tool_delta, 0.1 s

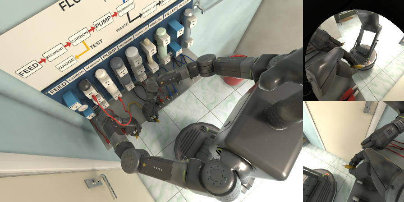R -85 962 265, 33 89 -33, -69 -1 -72, 6, tips 15 35 125, 24 57 125, 7 56 126, -10 43 56, -22 42 51. L -201 963 176, 16 89 -43, -94 0 -35, 6, tips 14 -35 124, 24 -54 126, 6 -57 125, -10 -43 56, -22 -42 51. Base. Camera 972, -10 92 37, 99 11 0

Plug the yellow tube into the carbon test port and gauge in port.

R524504495500497495494t501515495i499495498m499491496r500499500l501499501 L521497500498496502494t502482493i498510496m499509496r500500500l500500500 B500500500
